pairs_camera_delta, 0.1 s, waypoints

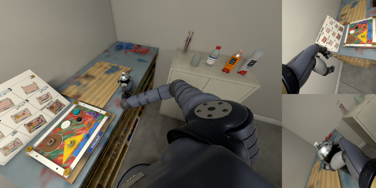R -133 -112 752, -63 -58 51, 77 -48 42, 53, tips 15 11 124, 21 78 125, 4 79 125, -12 80 122, -27 99 105. L -578 274 103, 0 65 76, 34 71 -62, 34, tips 15 -22 124, 24 -72 126, 6 -71 125, -10 -40 66, -22 -39 60. Base. Head -40 49. Camera 1499, 0 -66 -75

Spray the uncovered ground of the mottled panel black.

R: position x=+0 y=+0 z=+0 rotation rx=+0.5 ry=+0.0 rz=+0.0 grip=-7 thumb thumb_x=+0 thumb_y=+5 thumb_z=+0 index index_x=+0 index_y=+2 index_z=+0 middle middle_x=+0 middle_y=-7 middle_z=+0 ring ring_x=+0 ring_y=-6 ring_z=+0 little little_x=-1 little_y=+3 little_z=-2 | L: position x=+0 y=+0 z=+0 rotation rx=+0.1 ry=-0.1 rz=+0.0 grip=-1 thumb thumb_x=+0 thumb_y=+0 thumb_z=+0 index index_x=+0 index_y=+0 index_z=+0 middle middle_x=+0 middle_y=+1 middle_z=+0 ring ring_x=+0 ring_y=+0 ring_z=+0 little little_x=+1 little_y=-1 little_z=-1 | base forward=+0 left=+0 turn_left=+0.0 | head pan=-0.1 tilt=+0.0
